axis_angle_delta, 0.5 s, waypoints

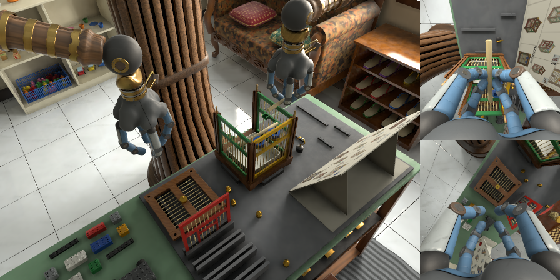R 461 -359 340, 0 0 -100, 100 -8 0, 37, tips 0 -28 179, 28 0 179, 0 28 179, -28 0 179. L 511 114 284, 1 0 -100, 70 71 1, 14, tips 0 18 178, 17 -2 177, 2 -16 178, -17 2 177. Base. Camera 1054 -528 973, -58 35 -73, 58 81 -7

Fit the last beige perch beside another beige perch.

right position: 0.0 0.0 0.0; thumb: 0.0 0.0 0.0; index: 0.1 0.0 0.0; middle: 0.0 0.0 0.0; ring: 0.0 0.0 0.0
left position: -5.8 -11.3 -1.6; rotation: -0.65 0.48 -0.59 1.0; gripper: 0.0; thumb: 0.0 -0.7 -0.4; index: -0.7 0.8 -0.4; middle: -0.8 0.8 -0.5; ring: 0.9 -0.7 -0.5
base: 0.0 0.0 0.0
